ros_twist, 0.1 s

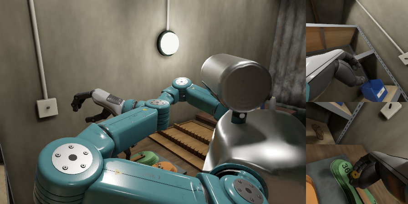R 536 -123 74, 0 -1 -100, 100 -6 0, 28, tips 15 25 124, 24 68 125, 6 69 125. L 506 125 393, 83 5 -55, -52 -25 -81, 31, tips 15 -24 124, 24 -70 125, 6 -70 125. Base. Camera 101 594 614, 35 -89 -30, -93 -37 0

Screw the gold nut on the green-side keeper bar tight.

right_twist: {linear: {x: -0.002, y: 0.011, z: 0.002}, angular: {x: 0.04, y: 0.05, z: 1.68}}
right_gripper: {position: 0.029}
right_thumb: {thumb_x: 0.000, thumb_y: 0.000, thumb_z: 0.000}
right_index: {index_x: 0.000, index_y: 0.000, index_z: 0.000}
right_middle: {middle_x: 0.000, middle_y: 0.000, middle_z: 0.000}
left_twist: {linear: {x: 0.000, y: 0.000, z: 0.000}, angular: {x: 0.00, y: 0.00, z: 0.00}}
left_gripper: {position: 0.032}
left_thumb: {thumb_x: 0.000, thumb_y: 0.000, thumb_z: 0.000}
left_index: {index_x: 0.000, index_y: 0.000, index_z: 0.000}
left_middle: {middle_x: 0.000, middle_y: 0.000, middle_z: 0.000}
cmd_vel: {linear: {x: 0.000, y: 0.000}, angular: {z: 0.00}}
